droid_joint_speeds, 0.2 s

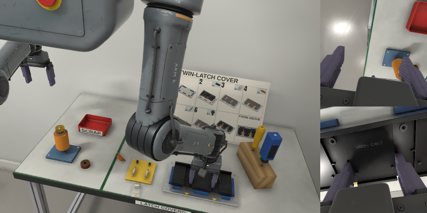R joints -23 -4 31 84 -18 -61 -15, 194 -395 843, 0 0 -100, 1 -100 0, 70. L joints -10 -5 14 110 4 -100 -18, 360 308 1049, 0 -6 -100, -1 -100 6, 94. Torso joints 726. Base. Camera -504 -308 1614, 82 11 -56, 19 -98 8

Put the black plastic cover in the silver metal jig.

[0.04, 0.03, -0.03, -0.12, 0.04, 0.07, -0.01, 0.36, 0.00, 0.00, 0.00, 0.00, 0.00, 0.00, 0.00, 0.00, 0.000, 0.000, 0.000, 0.00]
